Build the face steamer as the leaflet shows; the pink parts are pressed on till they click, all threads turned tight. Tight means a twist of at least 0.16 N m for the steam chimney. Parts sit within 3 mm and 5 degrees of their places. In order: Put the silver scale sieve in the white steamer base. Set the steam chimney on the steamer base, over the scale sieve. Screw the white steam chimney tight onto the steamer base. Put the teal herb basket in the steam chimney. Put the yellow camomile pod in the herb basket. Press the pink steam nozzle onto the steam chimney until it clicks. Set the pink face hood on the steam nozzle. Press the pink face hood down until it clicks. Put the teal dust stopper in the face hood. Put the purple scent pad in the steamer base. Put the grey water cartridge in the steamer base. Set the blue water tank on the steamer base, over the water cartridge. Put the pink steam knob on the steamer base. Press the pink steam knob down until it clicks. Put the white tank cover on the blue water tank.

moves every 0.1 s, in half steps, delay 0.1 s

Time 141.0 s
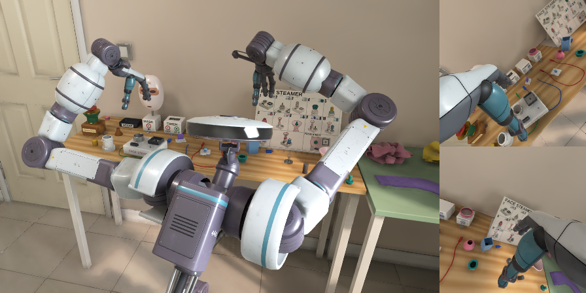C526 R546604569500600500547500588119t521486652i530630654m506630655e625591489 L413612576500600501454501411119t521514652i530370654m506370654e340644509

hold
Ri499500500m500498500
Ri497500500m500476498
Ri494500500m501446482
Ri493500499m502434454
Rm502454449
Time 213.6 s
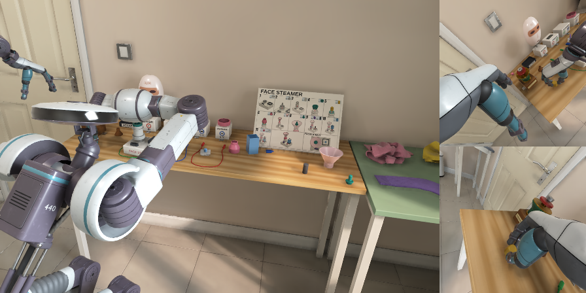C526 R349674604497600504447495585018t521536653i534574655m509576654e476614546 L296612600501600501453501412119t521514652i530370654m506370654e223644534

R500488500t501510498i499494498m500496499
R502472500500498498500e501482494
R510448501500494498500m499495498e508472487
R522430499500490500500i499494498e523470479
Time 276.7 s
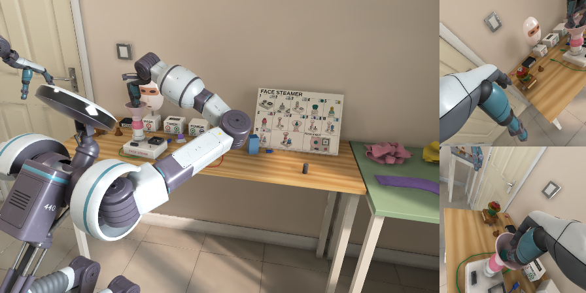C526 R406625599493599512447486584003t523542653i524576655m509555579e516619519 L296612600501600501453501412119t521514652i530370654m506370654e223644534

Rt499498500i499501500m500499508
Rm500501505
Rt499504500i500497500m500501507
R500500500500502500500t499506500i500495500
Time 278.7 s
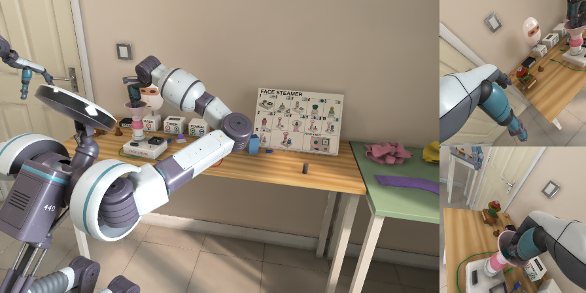C526 R406628599491599513448484584000t521553652i527566655m509554582e517622518 L296612600500600501453501412119t521514652i530370654m506370654e223644534

R501512509t504512495i503485493m500500502
R501500509t502496499i500501498m500500507e499490498
R500486507t502486501i499511500m500500508
R502472503498502501500t501486501i498513500m500501508
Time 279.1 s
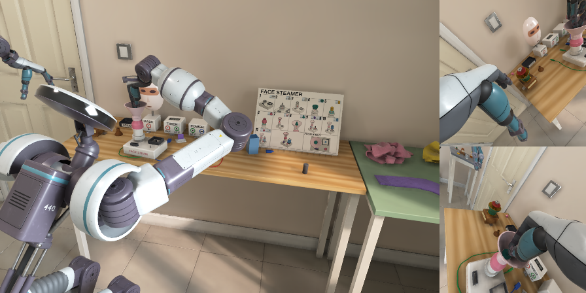C526 R406627599492599512448485584000t521551652i525566654m509554584e517621518 L296612600500600501453501412119t521514652i530370654m506370654e223644534

R508456504496502505500m500500506
R517448508494504506500i499504500m500500503
R534452516493504507500
R549464523493504507500
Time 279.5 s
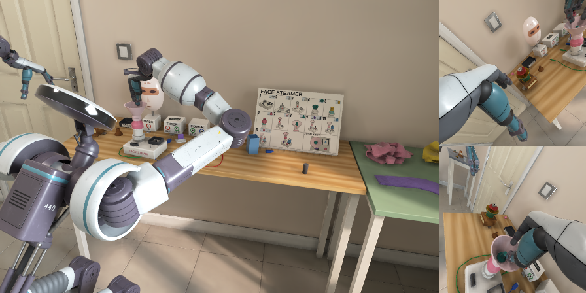C526 R407619600489599510449486585008t521538653i523579654m509554593e516618518 L296612600501600501453501412119t521514652i530370654m506370654e223644533

R571478532489504509500
R588492540487506513500e519520485
R603506547485508517500e524528482
R607516550485510517500e524534482
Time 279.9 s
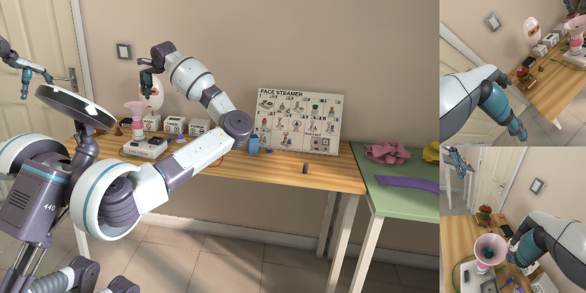C526 R420614606483598503453489588009t522537653i523579654m509554592e518620516 L296612600501600501453501412119t521514652i530370654m506370654e223644533

R606530548483510518500e522542486
R603540547483510518500
R598554543484510520500
R592566542484510520500
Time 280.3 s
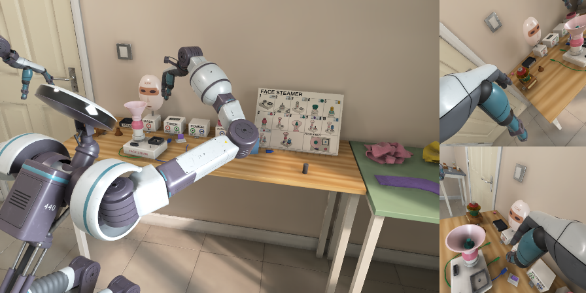C526 R441619615470595494460494591009t522537653i523579654m509554592e522628513 L296612600501600501453501412119t521514652i530370654m506370654e223644533

R586578539484510520500
R576586536486510519500e514556488
R563592530488510518500e515556486
R550596525489508517500e511560488
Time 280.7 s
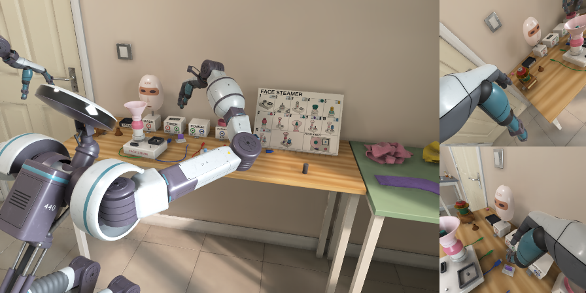C526 R457634623456589486467499594009t522537653i523579654m509554592e525640512 L296612600501600501453501412119t521514652i530370654m506370654e223644533

R535596517488508515500e508562490
R519588511492506513500e507556488
R505576504493506512500e506550487
R493566500496504508500e504542488
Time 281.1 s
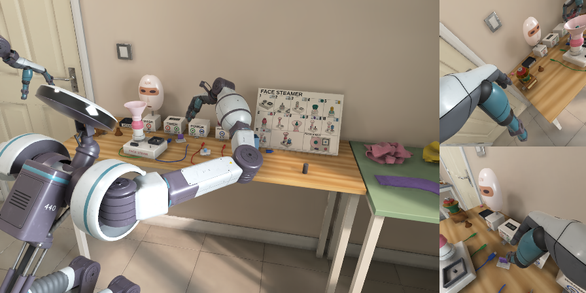C526 R465653626446582482472503596009t522537653i523579654m509554592e527652509 L296612600501600501453501412119t521514652i530370654m506370654e223644534

R489550498496504505500e503532491
R485536495498502504500e503522493
R489516498
hold
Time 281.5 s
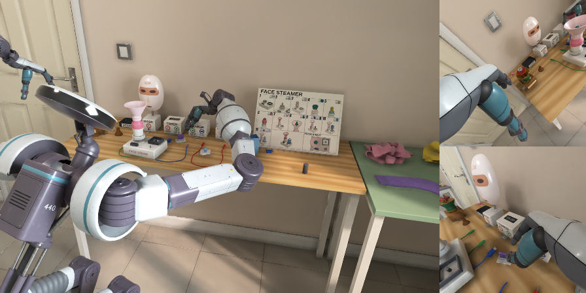C526 R463663626442579481474504597009t522537653i523579654m509554592e528659507 L296612600501600501453501412119t521514652i530370654m506370654e223644534

hold
R500500500
hold
R499502498
R496506498
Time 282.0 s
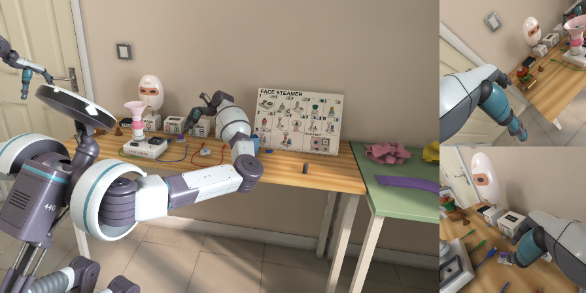C526 R462664626441579481474504597009t522537653i523579654m509554592e528659507 L296612600501600501453501412119t521514652i530370654m506370654e223644533

R492512496
R488520496503498501500
R484524494
R480528494
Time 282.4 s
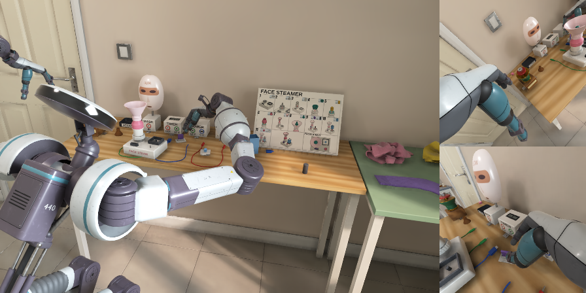C526 R460667625441579482474503596009t522537653i523579654m509554592e528661506 L296612600501600501453501412119t521514652i530370654m506370654e223644533

R478530493
R480528494
R483522497
R488516496
